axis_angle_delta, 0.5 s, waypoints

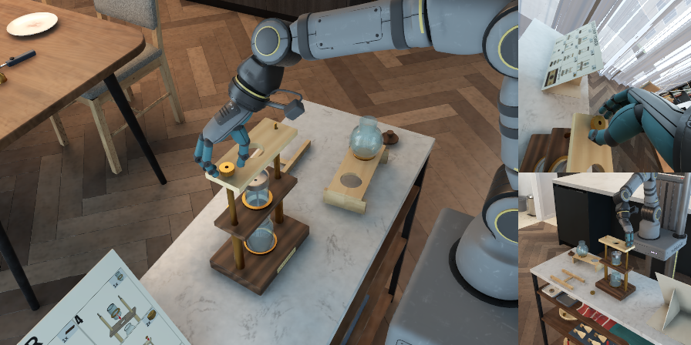R 490 133 309, -1 -1 -100, 63 78 -2, 32, tips 13 17 104, 18 61 105, 3 62 105. Base. Camera 117 589 843, 41 -60 -69, -85 -52 -5

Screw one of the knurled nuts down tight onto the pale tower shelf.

position: 0.0 0.0 -0.3; rotation: 0.02 0.00 1.00 71.9; gripper: 3.2; thumb: 0.0 0.0 0.0; index: 0.0 -0.1 0.0; middle: 0.0 0.0 0.0
base: 0.0 0.0 0.0
